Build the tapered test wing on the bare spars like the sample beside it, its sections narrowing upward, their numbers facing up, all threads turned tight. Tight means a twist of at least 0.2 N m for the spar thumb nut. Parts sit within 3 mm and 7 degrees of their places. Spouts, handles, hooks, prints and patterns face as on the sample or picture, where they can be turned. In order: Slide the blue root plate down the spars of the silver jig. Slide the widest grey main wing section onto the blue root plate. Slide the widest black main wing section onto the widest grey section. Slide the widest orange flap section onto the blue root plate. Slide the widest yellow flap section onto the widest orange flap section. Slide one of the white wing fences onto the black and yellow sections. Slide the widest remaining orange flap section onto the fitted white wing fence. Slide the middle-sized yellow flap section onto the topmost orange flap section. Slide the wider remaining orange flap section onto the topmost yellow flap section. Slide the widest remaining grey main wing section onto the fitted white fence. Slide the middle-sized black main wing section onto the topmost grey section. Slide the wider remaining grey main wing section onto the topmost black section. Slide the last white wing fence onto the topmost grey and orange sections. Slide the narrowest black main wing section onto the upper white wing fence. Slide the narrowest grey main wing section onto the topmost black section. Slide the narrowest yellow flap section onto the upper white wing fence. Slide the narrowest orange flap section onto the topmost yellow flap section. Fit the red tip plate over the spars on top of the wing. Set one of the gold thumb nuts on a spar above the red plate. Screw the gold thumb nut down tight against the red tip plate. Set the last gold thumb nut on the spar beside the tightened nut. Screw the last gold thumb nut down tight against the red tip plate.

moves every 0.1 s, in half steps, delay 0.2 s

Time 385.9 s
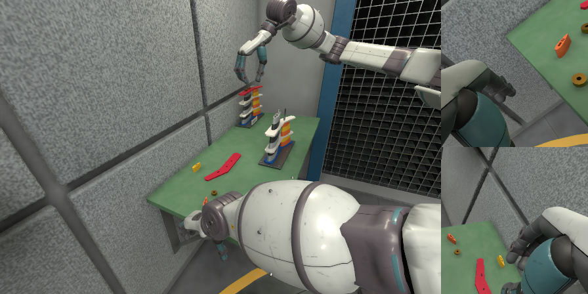C530 R534540456500600500401500487030t521533653i533583655m509583654e646528521 L483642345501600500580499440119t521514652i534372654m509370655e578536259

hold
hold
hold
hold
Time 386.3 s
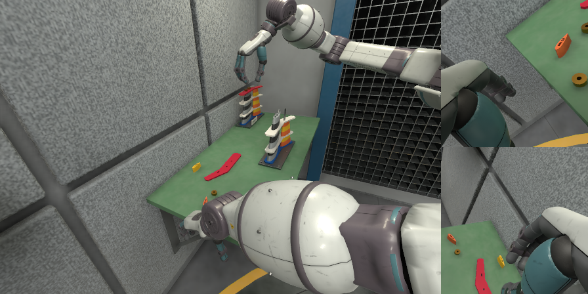C530 R534540455500600500401500487030t521533653i533583655m509583654e646528521 L482642344501600500580499440119t521514652i534372654m509370655e578536259

hold
R492512500500502500500t500501500m500501501
R480526503500504500500i500499500m500499501
R463552509500510500500m500499500
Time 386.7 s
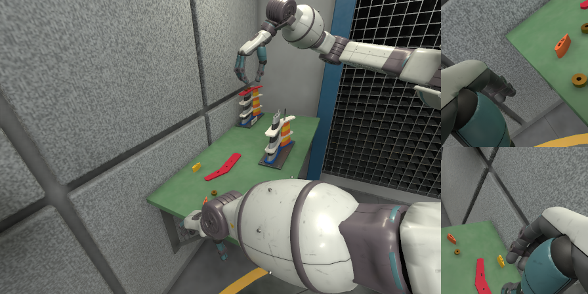C530 R534540455500600500401500487030t521533653i533583655m509583654e646528521 L482642345501600500580499440119t521514652i534372654m509370655e578536259

R448574513500514500500
R436592516500518500500
R432596516500520500500e470518487
R431596514500522502500
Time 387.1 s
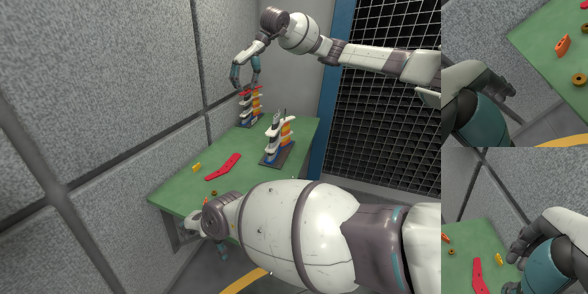C530 R527550457500600500400500494028t521534653i533582655m509582654e643531520 L483642345501600500580499440119t521514652i534372654m509370655e578536259

R431596514500522502500
R432598516500522502500
R430598516500524502500e454526475
R430600516502524501500e453526471
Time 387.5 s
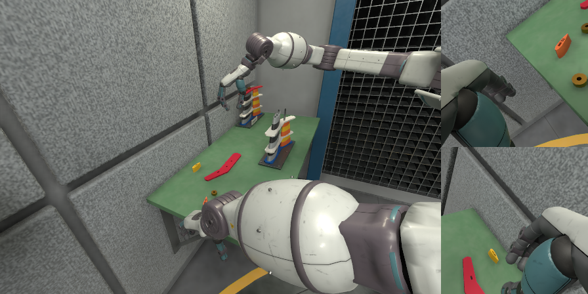C530 R512571461501600500400501509028t521534653i533582655m509582654e635536516 L483642345501600500580499440119t521514652i534372654m509370655e578535259

R430598516502524501500e450530467
R432596516500524502500e447532464
R432600516500524502500e444536459
R429596514501524504500e445536454
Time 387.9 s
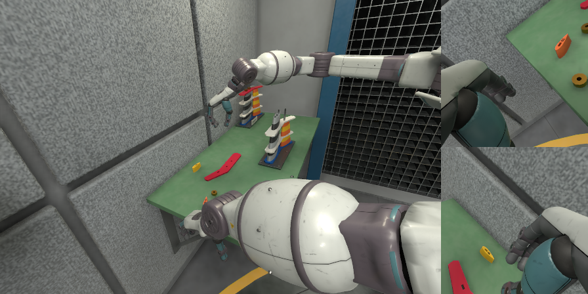C530 R497592464501600500404501526028t521534653i533582655m509582654e624542509 L482641345501600500580499440119t521514652i534372654m509370655e578535259

R429596514501522504500e443538448
R432600516502522501500e444542442
R434596515502522501500e442544436
R439588512500518502500e447542437
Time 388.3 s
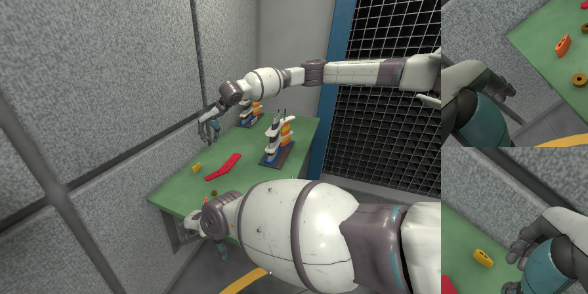C530 R482613468501600499410501543028t521534653i533582655m509582654e612550499 L482642345501600500580499440119t521514652i534372654m509370655e578535259

R445578512500516502500e454538440
R457560509503512503500e464530449
R469540506503508503500
R482522503
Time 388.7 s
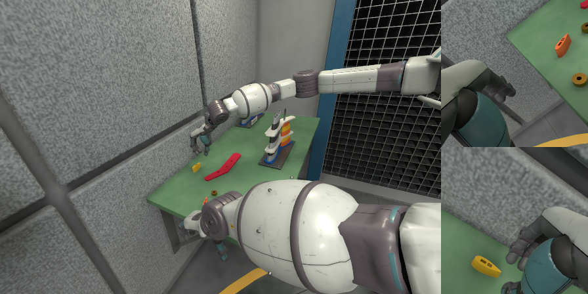C530 R469632471501600499416502555028t521534653i533582655m509582654e601559486 L482642345501600500580499440119t521514652i534372654m509370655e578536259

R492512502500502502500
hold
hold
hold
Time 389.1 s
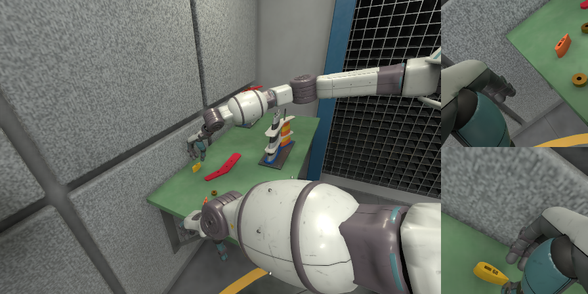C530 R464638472500600500418500558028t521534653i533582655m509582654e597562480 L482642345501600500580499440119t521514652i534372654m509370655e578536259

hold
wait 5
R498500499
R492504494500498500500
R486510487
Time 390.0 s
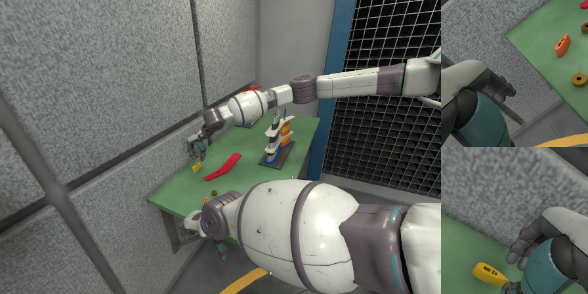C530 R464638472500600500419500558028t521534653i533582655m509582654e597562480 L482642345501600500580499440119t521514652i534372654m509370655e578536259

R480518480500496500500
R478524477500494500500
R484534486
R494542493
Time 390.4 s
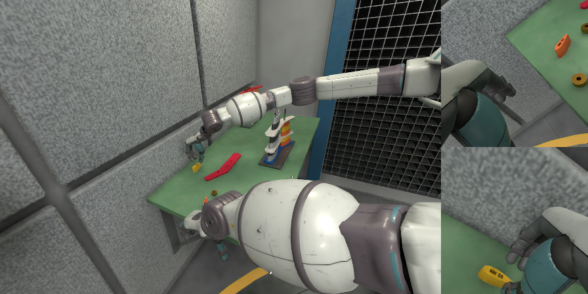C530 R461640470500600500418500557028t521534653i533582655m509582654e594563476 L483642345501600500580499440119t521514652i534372654m509370655e578536259

R500538500
R500526502t500502500i500498500m500499500
R500514502t500505500i500495500m500496500
R502508500
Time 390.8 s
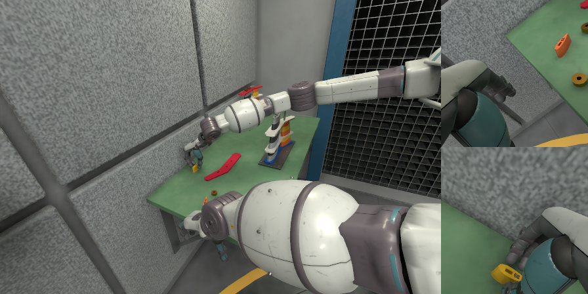C530 R459648468500600500417500555028t521534653i533582655m509582654e592568471 L482642345501600500580499440119t521514652i534372654m509370655e578536259

Rt500504500i500496500m500496500
Rt500503499m500499499
Rt501511497i499495498m500495498
Rt500502500i500497500m500498500
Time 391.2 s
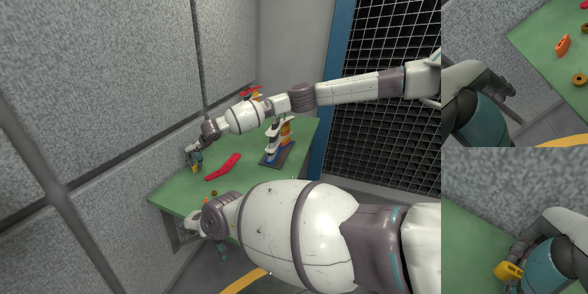C530 R459650468500600500417500555019t522538653i533577655m509578654e592569471 L482642345501600500580499440119t521514652i534372654m509370655e578536259

Rt500499501i500499500m500497501
Rt500502500i500499500m500500501
Rt502518494i499493497m499494497
Rt503530488i498486495m499488494
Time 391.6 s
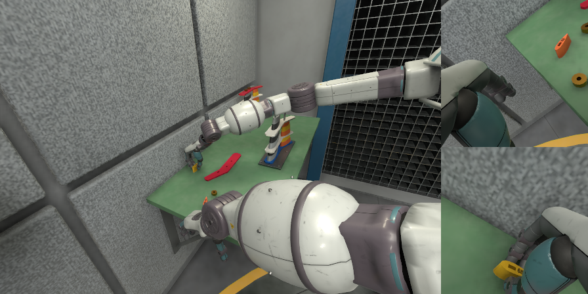C530 R459650468500600500417500555014t522541653i533575655m509576654e592569471 L482642345501600500580499440119t521514652i534372654m509370655e578536259

Rt504531486i498484494m499486493
Rt504531486i497482493m499485493
Rt504530487
hold
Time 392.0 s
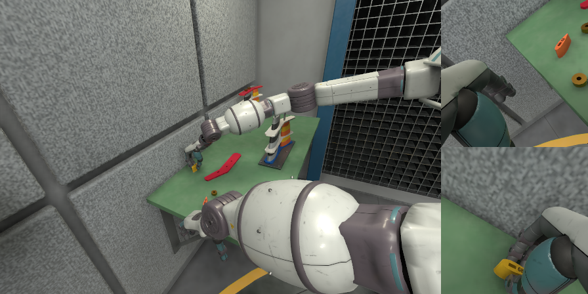C530 R459650468500600500417500555008t522546652i534575654m509574653e592569471 L482642345501600500580499440119t521514652i534372654m509370655e578536259

hold
hold
R500486500
R500468500e501478510
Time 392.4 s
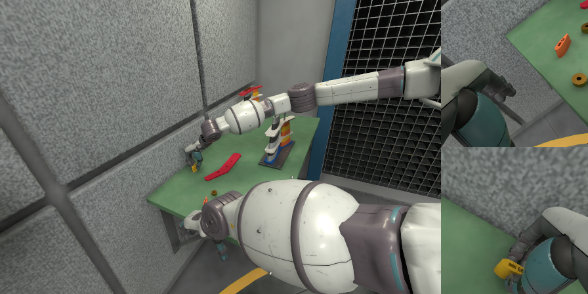C530 R459650468500600500417500555008t522546652i533575654m508574653e592569471 L482642345501600500580499440119t521514652i534372654m509370655e578536259

R505438503e506462525
R518416506500502500500e517456541
R546410517500506500500e538454569
R572420529500506500500e558458588
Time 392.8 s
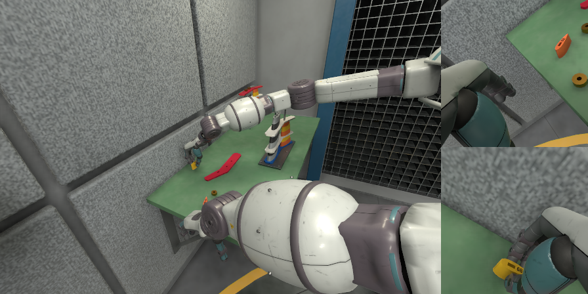C530 R460643468500600500417500555008t522546652i533575654m508573653e593565474 L482642345501600500580499440119t521514652i534372654m509370655e578536259

R590432539500508498500e572464595
R594436538498508499500e574466588
R596440537500508498500e576468580
R598440537500508498500t503530487i498481493m500487494e579470573
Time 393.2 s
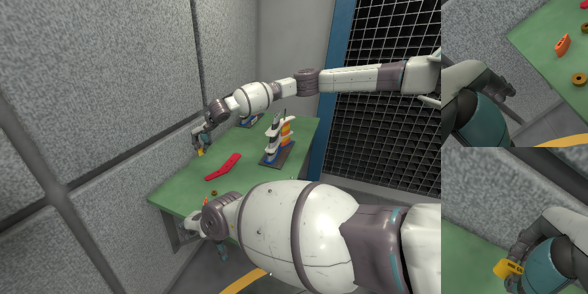C530 R473626473499600501419499559008t522546652i533575654m508573653e605556491 L483642345501600500580499440119t521514652i534372654m509370655e578536259

R598442535499510496500e579474564
R598440537499510496500e579474558
R598440535499508496500e580474554
R598442537500508498500e581476549
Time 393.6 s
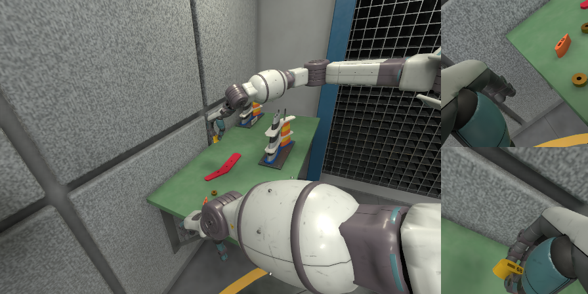C530 R495613481499600501423498564008t522545652i534574654m509573653e622549507 L482642345501600500580499440119t521514652i534372654m509370655e578536259

R600444534500510498500e582478545
R598440535498510499500
R600442534499510496500
R600444536499510496500
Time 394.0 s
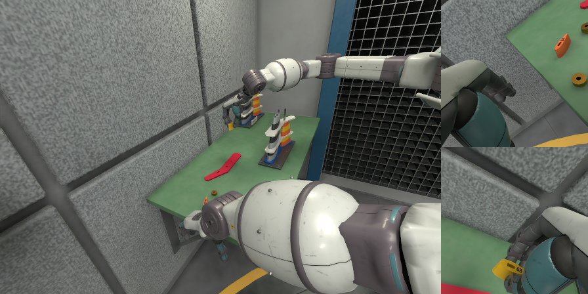C530 R516600488498600501428498569008t522545652i534574654m509573653e640544519 L482642345501600500580499440119t521514652i534372654m509370655e578536259

R602450536499508496500
R604452535500508498500
R606458537500508498500
R609464538500508498500
